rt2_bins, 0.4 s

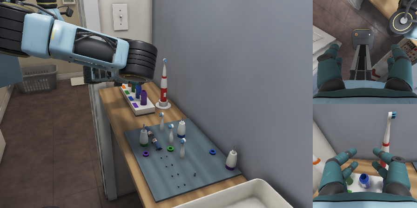R 544 -216 145, 92 -34 -20, -37 -92 -13, 35, tips 19 -25 131, 19 26 131, -19 26 131, -19 -25 131. L 283 -35 278, 0 0 -100, 0 -100 0, 112, tips 19 66 131, 19 -66 131, -19 -66 131, -19 66 131. Base. Camera -175 -763 494, 73 48 -48, 56 -83 2

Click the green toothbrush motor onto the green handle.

0 83 67 125 188 177 79 176 128 128 128 128 128 128 128 128 128 128 128 128 128 128 128 128 128 128 0 128 128 128 128 128 128 128 128 128 128 128 128 128 128 128
